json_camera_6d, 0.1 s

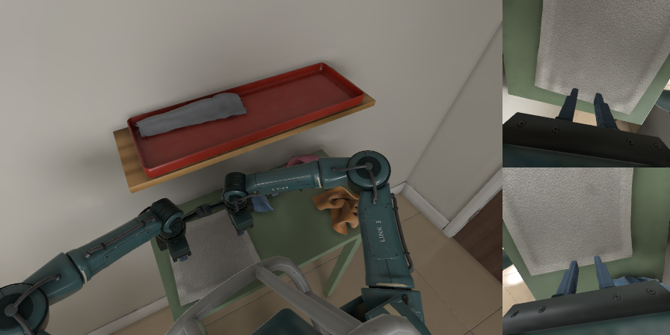R -41 177 881, -2 61 79, -45 -71 54, 30. L -198 236 830, -2 62 79, 44 71 -55, 30. Base. Camera 836, -1 -67 -75
{"right": {"position": [-0.041, 0.177, 0.881], "rotation": [-0.893, 0.343, -0.291, -0.449, -0.711, 0.542], "gripper": 0.030}, "left": {"position": [-0.198, 0.236, 0.830], "rotation": [0.899, -0.331, 0.286, 0.437, 0.715, -0.546], "gripper": 0.030}, "base": [0.000, 0.000, 0.000]}

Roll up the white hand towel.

{"right": {"position": [-0.023, 0.206, 0.859], "rotation": [-0.893, 0.342, -0.293, -0.450, -0.680, 0.579], "gripper": 0.030}, "left": {"position": [-0.181, 0.265, 0.808], "rotation": [0.899, -0.329, 0.288, 0.438, 0.685, -0.583], "gripper": 0.030}, "base": [0.000, 0.000, 0.000]}
